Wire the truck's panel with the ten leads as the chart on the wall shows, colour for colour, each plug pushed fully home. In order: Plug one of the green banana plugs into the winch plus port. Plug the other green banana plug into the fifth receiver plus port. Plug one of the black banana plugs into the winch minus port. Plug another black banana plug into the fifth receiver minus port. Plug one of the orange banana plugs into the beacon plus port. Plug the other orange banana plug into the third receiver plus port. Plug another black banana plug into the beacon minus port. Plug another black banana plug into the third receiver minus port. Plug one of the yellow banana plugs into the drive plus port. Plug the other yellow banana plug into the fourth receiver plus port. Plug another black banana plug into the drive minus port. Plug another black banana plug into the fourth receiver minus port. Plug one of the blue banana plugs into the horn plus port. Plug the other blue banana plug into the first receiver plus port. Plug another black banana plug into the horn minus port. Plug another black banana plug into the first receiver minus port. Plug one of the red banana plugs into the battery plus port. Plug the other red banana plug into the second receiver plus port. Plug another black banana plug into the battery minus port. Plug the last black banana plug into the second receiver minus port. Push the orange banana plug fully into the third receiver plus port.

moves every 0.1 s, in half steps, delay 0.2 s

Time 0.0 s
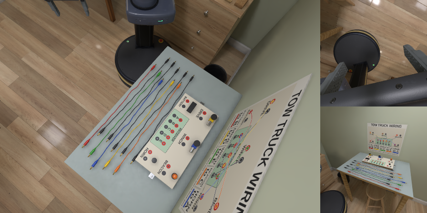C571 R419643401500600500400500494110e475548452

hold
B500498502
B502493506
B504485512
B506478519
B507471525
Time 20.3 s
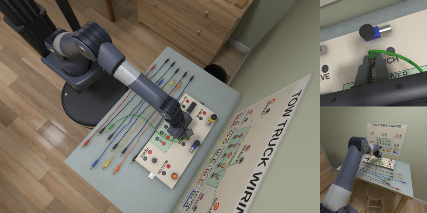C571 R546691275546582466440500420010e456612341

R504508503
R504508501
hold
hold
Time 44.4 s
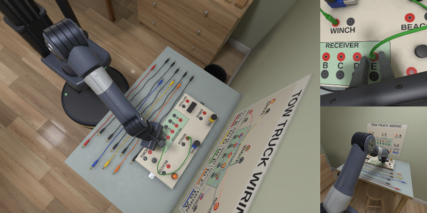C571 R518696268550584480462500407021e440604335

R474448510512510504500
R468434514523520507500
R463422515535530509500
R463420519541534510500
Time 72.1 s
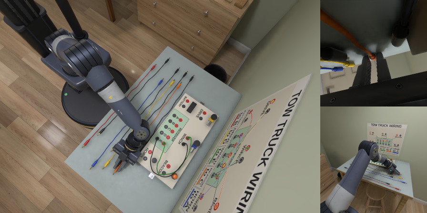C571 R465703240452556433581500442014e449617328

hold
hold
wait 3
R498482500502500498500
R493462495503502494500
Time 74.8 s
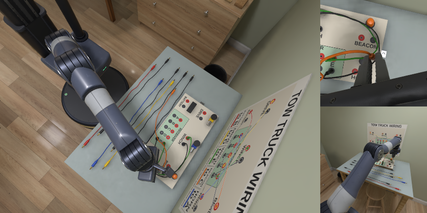C571 R511673241533592479480486403010e443618322

R534562505505514479500
R510570499
R500560500
R498540502
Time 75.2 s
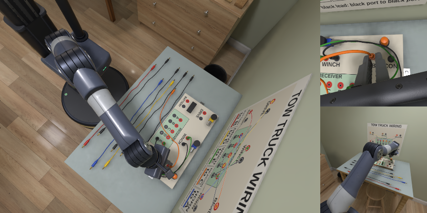C571 R523681243551583479462500407010e444618322

R498518502
hold
hold
hold
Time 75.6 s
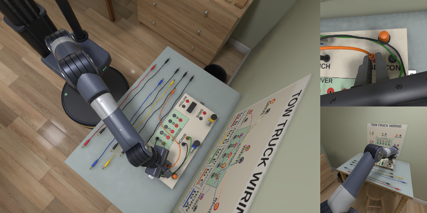C571 R524691242552583479462500407010e445621321

R496500501
hold
R498502500
R498504500
R498506502
R498506502500500498500
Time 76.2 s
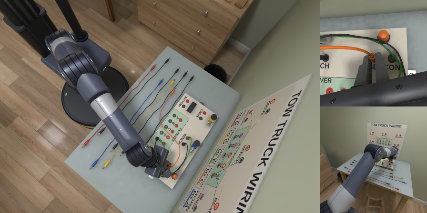C571 R523691242552583479462500407010e444621321

R500508502
R498508502
R498510502
R498514502
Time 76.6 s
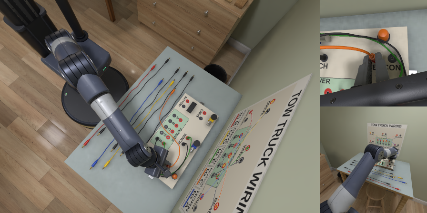C571 R523692242552583479462500407010e444621321

R498520502502500502500
R498518502501500504500
R498520502
R498524502501500504500
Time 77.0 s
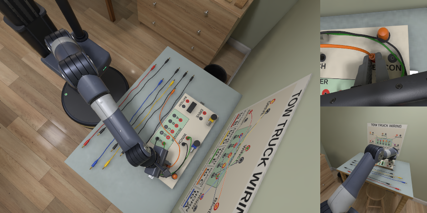C571 R523694242553582479462500407010e445621320

R498528502503500507500
R498524502
hold
hold
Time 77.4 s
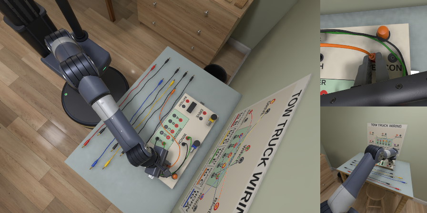C571 R523696242551583479462500407010e445622320

R498514502502500502500
R498504502
R498500502500500500500
R498496502
hold
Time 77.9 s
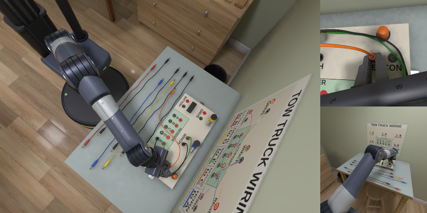C571 R523696242551583479462500407010e445622320

hold
hold
R498498502500500498511
hold
hold
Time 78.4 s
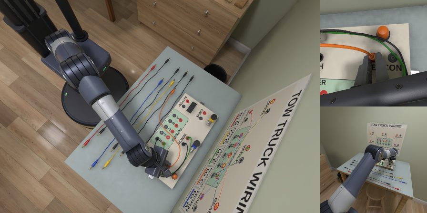C571 R523696242552583479462500407010e445622320

R498500500
R496498501
R491484505
R485464508502502500500
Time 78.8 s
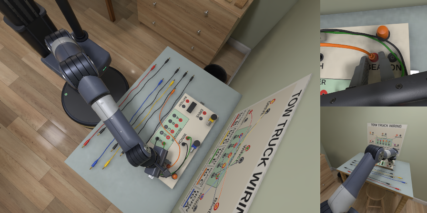C571 R523696242552583479462500407021e445622320

R474448510512510504500
R468434512523520507500
R465426515533528509500
R465422521539532512500
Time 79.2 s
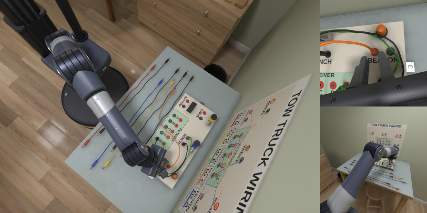C571 R519687244550585481457505410021e442618322

R471430532543534512500
R479440547545534513507
R494456568545534513500
R508470586541534512500
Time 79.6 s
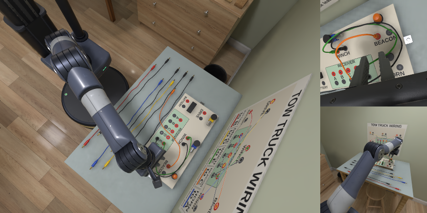C571 R512672250540592496436525428022e441617322

R518484598539532512500
R525492605537530509500
R528498603535528509500
R528500603535526509500
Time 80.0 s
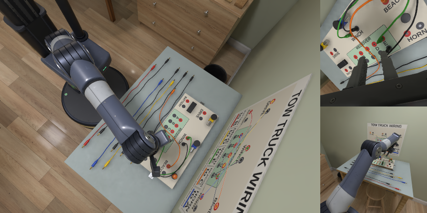C571 R515666268533593515418537456028e443614325

R528500603535526509500
R526498603535528509500
R527498605535528509500
R528498603535528509500
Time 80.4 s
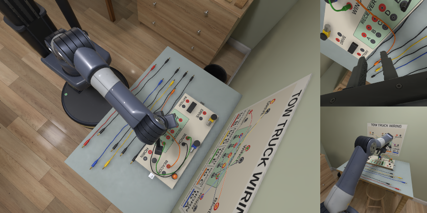C571 R521666291532589532409538484028e445609332

R526498601535528509500
R526498601535528509500
R526502601535528509500
R524510596537530509500
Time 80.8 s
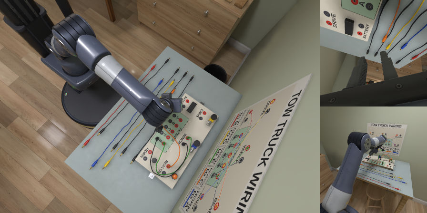C571 R528666313535581548406532514028e445604340

R520532584539532510500
R517554565541534510500
R509574536539532510500
R500584512533526509500
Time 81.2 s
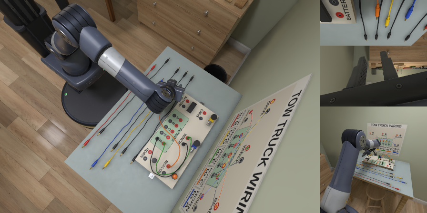C571 R533672333542568560411517543028e446601346

R498580502523520505500
R498566500514512502500
R496548499
R496534499
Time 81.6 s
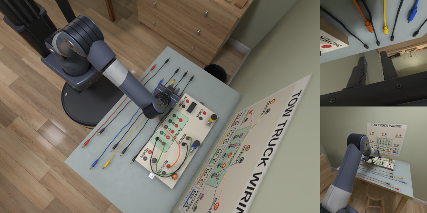C571 R534689336549557566420501560028e450607342

R498516500
hold
hold
hold
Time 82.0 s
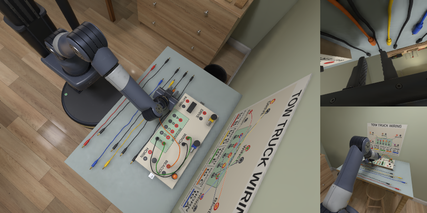C571 R534695336550556566421500561028e453611339

hold
R495508505500498500486
R492518511500496500500
R495524509
R497524504
R498522500
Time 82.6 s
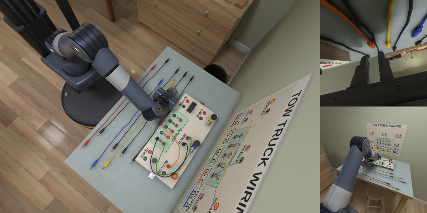C571 R534697337549556566420500559015e453611339

R498516500
R498508500
R498504500
R498504500500500500486
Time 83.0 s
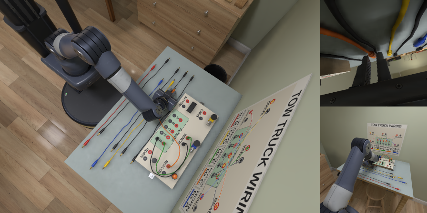C571 R534702337549556567419500559014e455614338

hold
hold
hold
hold
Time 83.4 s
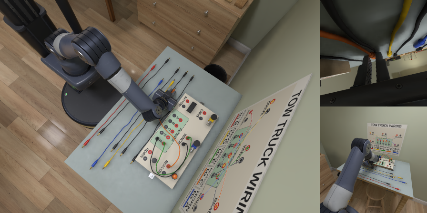C571 R533702337549556567419500559011e455614338

hold
R500484500
R500464498
R500440488492494499500
R502422474484488498500
